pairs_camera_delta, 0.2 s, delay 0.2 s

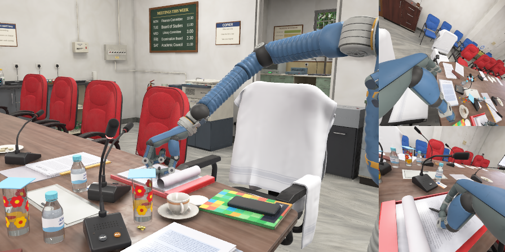R -125 197 1419, -12 99 -12, -99 -13 -10, 0, tips 31 60 177, 33 86 179, 11 73 101, -18 69 90. L 351 -95 588, -58 35 73, 64 -36 68, 154, tips 26 17 196, 37 -167 199, 7 -168 200, -22 -169 194. Camera 488, 1 -98 -19

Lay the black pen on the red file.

R: position x=+0 y=+1 z=+0 rotation rx=+0.1 ry=+0.0 rz=+0.0 thumb thumb_x=+1 thumb_y=+5 thumb_z=-2 index index_x=+1 index_y=-5 index_z=-3 middle middle_x=+0 middle_y=-1 middle_z=+0 ring ring_x=+0 ring_y=+0 ring_z=+0 | L: position x=+0 y=+0 z=+0 rotation rx=+0.0 ry=+0.0 rz=+0.1
